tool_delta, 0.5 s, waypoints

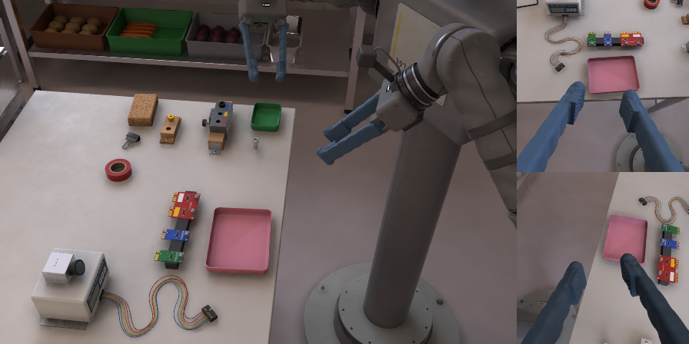R 19 689 1027, 7 66 -74, -96 -16 -23, 41. L 122 624 724, -64 75 14, 28 7 96, 41. Camera 973, 0 69 72, 100 0 0

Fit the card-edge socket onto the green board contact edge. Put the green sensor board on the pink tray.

R504558612451491556500 L484443620512469461500
